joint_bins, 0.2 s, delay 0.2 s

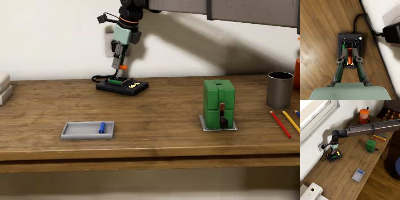R joints -19 87 226 215 8 -70 150, 956 336 88, 24 22 -95, 72 -69 2, 12. Torso joints 621. Base. Camera -298 669 462, 88 -31 -37, -34 -94 -2

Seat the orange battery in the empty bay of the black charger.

129 127 129 129 127 128 128 0 128 128 128 128
